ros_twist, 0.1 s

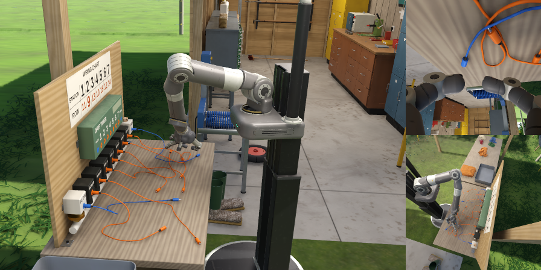R 330 -302 85, -28 -52 -81, 86 -51 3, 22, tips 0 -24 158, 30 124 157, 0 22 160, -30 125 157. Base. Camera 589 1739 1005, -15 -91 -38, -99 15 3

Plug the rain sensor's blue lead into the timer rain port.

twist: {linear: {x: -0.085, y: -0.109, z: -0.029}, angular: {x: -0.11, y: -0.14, z: -0.45}}
gripper: {position: 0.022}
thumb: {thumb_x: 0.000, thumb_y: 0.000, thumb_z: 0.000}
index: {index_x: 0.000, index_y: 0.000, index_z: 0.000}
middle: {middle_x: 0.000, middle_y: 0.000, middle_z: 0.000}
ring: {ring_x: 0.000, ring_y: 0.000, ring_z: 0.000}
cmd_vel: {linear: {x: 0.000, y: 0.000}, angular: {z: 0.00}}
